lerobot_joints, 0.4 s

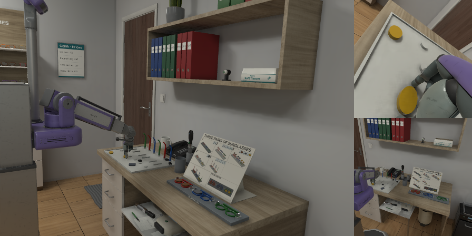R joints -17 66 79 40 -50 -78, 557 258 23, 0 0 -100, 31 95 0, 32, tips 15 13 122, 15 83 123, 6 36 87, -8 32 78, -18 32 70. Torso joints 706. Base. Camera -260 -1534 618, 57 81 -15, 82 -57 4
{"j1.pos": -16.7, "j2.pos": 65.5, "j3.pos": 78.5, "j4.pos": 40.2, "j5.pos": -50.1, "j6.pos": -77.7, "grip.pos": 34, "thumb_x.pos": 15.3, "thumb_y.pos": 12.6, "thumb_z.pos": 122.3, "index_x.pos": 15.5, "index_y.pos": 82.7, "index_z.pos": 123.1, "middle_x.pos": 6.3, "middle_y.pos": 36.5, "middle_z.pos": 86.9, "ring_x.pos": -8.3, "ring_y.pos": 31.5, "ring_z.pos": 78.4, "little_x.pos": -18.0, "little_y.pos": 32.4, "little_z.pos": 70.2, "t1.pos": 705.6, "forward.pos": 0.0, "left.pos": 0.0, "turn_left.pos": 0.0}

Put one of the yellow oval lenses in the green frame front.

{"j1.pos": -16.7, "j2.pos": 65.5, "j3.pos": 77.8, "j4.pos": 40.2, "j5.pos": -50.1, "j6.pos": -77.8, "grip.pos": 29, "thumb_x.pos": 15.3, "thumb_y.pos": 17.6, "thumb_z.pos": 122.3, "index_x.pos": 15.5, "index_y.pos": 80.7, "index_z.pos": 123.1, "middle_x.pos": 6.0, "middle_y.pos": 36.8, "middle_z.pos": 86.9, "ring_x.pos": -8.4, "ring_y.pos": 31.1, "ring_z.pos": 77.3, "little_x.pos": -17.8, "little_y.pos": 32.3, "little_z.pos": 70.5, "t1.pos": 705.6, "forward.pos": -0.1, "left.pos": 0.0, "turn_left.pos": 0.0}
